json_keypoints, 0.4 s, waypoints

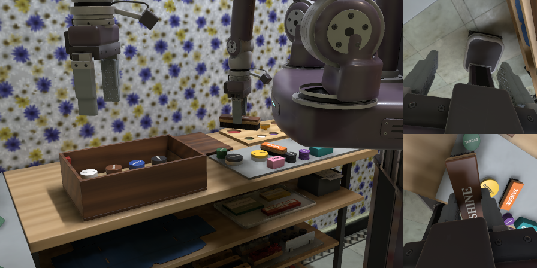R 241 -394 155, -1 -1 -100, -24 -97 1, 35. L 441 215 339, 0 0 -100, 0 -100 0, 94. Camera 176 853 484, 14 -95 -29, -99 -15 -1
{"right": {"points": [242.5, -392.5, 274.6, 247.5, -367.2, 154.3, 234.5, -420.6, 155.1]}, "left": {"points": [441.6, 214.8, 458.5, 441.4, 158.1, 338.4, 441.4, 272.1, 338.7]}}

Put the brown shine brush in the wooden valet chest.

{"right": {"points": [331.6, -320.6, 304.7, 327.4, -299.9, 184.8, 335.1, -340.2, 184.6]}, "left": {"points": [441.5, 214.9, 458.5, 441.2, 158.1, 338.5, 441.2, 272.1, 338.6]}}
